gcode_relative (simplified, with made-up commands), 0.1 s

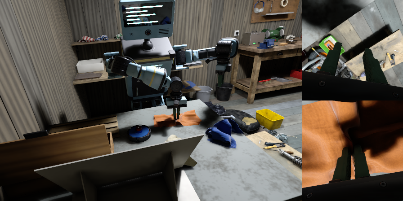R 480 79 15, 1 0 -100, -10 -100 0, 8. L 456 364 182, -1 0 -100, -72 70 1, 39. Base. Camera 1360 -221 558, -90 16 -42, 20 98 -7

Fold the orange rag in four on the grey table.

T1 G91 G1 X0.0 Y0.0 Z0.0 A0.0 B0.0 C0.0 S17.9
